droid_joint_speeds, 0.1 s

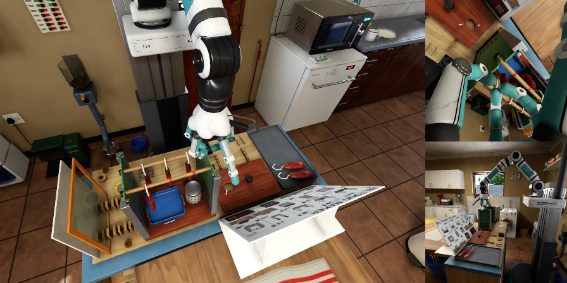R joints -4 34 98 -5 44 104, 629 24 325, 5 -6 -100, -11 -99 5, 13, tips 0 -15 132, 112 -36 129, 9 12 133, -9 12 133, -113 -37 129. Torso joints 987. Base. Camera 940 -98 757, -60 25 -76, 35 94 4

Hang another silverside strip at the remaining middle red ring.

[-0.36, 0.22, -0.02, 0.03, -0.19, 0.47, 0.92, 0.000, 0.000, 0.000, 0.000, 0.000, 0.000, 0.000, 0.000, 0.000, 0.000, 0.000, 0.000, 0.000, 0.000, 0.000, 0.000, 0.000, 0.000, 0.00]
